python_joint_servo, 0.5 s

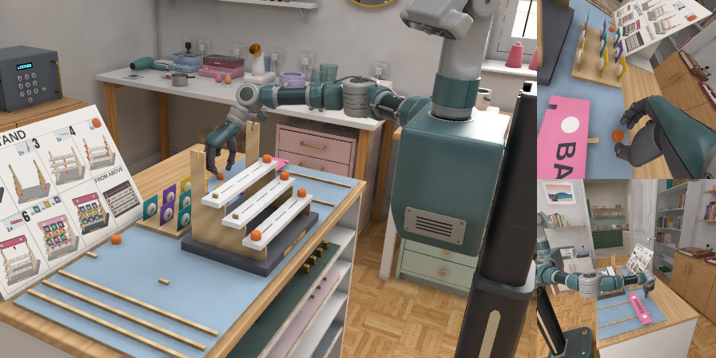R joints 87 41 -96 53 124 -60 -59, 685 -235 45, 0 -1 -100, 50 87 -1, 31, tips 15 24 124, 24 69 125, 6 70 125, -10 41 66, -21 39 60. Torso joints 621. Base. Camera -57 938 624, 41 -82 -40, -89 -46 4
arm.servo_j([1.517, 0.717, -1.673, 0.921, 2.159, -1.049, -1.030])
arm.gripper.move(0.031)
arm.move_thumb(0.015, 0.024, 0.124)
arm.move_index(0.024, 0.069, 0.125)
arm.move_middle(0.006, 0.070, 0.125)
arm.move_ring(-0.010, 0.041, 0.066)
arm.move_little(-0.021, 0.039, 0.060)
torso.move(0.621)
base.move(0.000, 0.000, 0.000)

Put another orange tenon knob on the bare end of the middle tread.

arm.servo_j([1.480, 0.706, -1.661, 0.902, 2.157, -1.031, -1.052])
arm.move_middle(0.006, 0.069, 0.125)
arm.move_ring(-0.010, 0.040, 0.066)
